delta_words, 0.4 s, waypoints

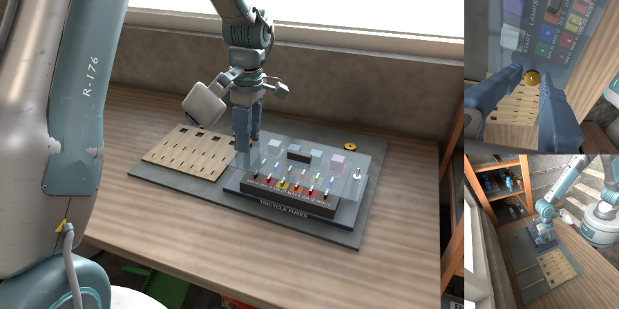R 7 462 646, -5 99 -10, -43 -11 -89, 35. Base. Camera 559, -2 60 80, 100 4 0

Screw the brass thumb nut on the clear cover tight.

R right 13 near 1 ccw 48 B500500500
